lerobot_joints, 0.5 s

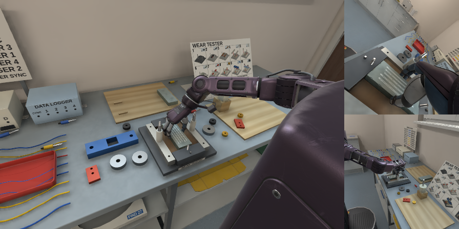R joints 66 41 -85 78 109 -57 -68, 500 -110 50, 0 0 -100, -3 100 0, 48, tips 13 9 105, 20 69 105, 5 69 105, -8 34 52, -17 33 47. Torso joints 711. Base. Camera 82 148 514, 69 -39 -61, -44 -90 7
{"j1.pos": 65.7, "j2.pos": 40.7, "j3.pos": -84.8, "j4.pos": 78.5, "j5.pos": 109.0, "j6.pos": -56.9, "j7.pos": -67.7, "grip.pos": 59, "thumb_x.pos": 12.6, "thumb_y.pos": 9.0, "thumb_z.pos": 104.7, "index_x.pos": 19.6, "index_y.pos": 69.2, "index_z.pos": 105.2, "middle_x.pos": 5.1, "middle_y.pos": 69.2, "middle_z.pos": 105.0, "ring_x.pos": -8.1, "ring_y.pos": 33.6, "ring_z.pos": 52.0, "little_x.pos": -17.4, "little_y.pos": 33.3, "little_z.pos": 47.1, "t1.pos": 711.5, "forward.pos": 0.0, "left.pos": 0.0, "turn_left.pos": 0.0}

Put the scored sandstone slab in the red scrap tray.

{"j1.pos": 72.7, "j2.pos": 44.3, "j3.pos": -82.5, "j4.pos": 86.3, "j5.pos": 109.2, "j6.pos": -62.4, "j7.pos": -59.0, "grip.pos": 41, "thumb_x.pos": 16.5, "thumb_y.pos": 49.6, "thumb_z.pos": 91.5, "index_x.pos": 17.9, "index_y.pos": 47.4, "index_z.pos": 100.9, "middle_x.pos": 4.3, "middle_y.pos": 47.5, "middle_z.pos": 98.1, "ring_x.pos": -8.0, "ring_y.pos": 33.6, "ring_z.pos": 49.2, "little_x.pos": -17.6, "little_y.pos": 33.3, "little_z.pos": 43.7, "t1.pos": 712.0, "forward.pos": 0.0, "left.pos": 0.0, "turn_left.pos": 0.0}
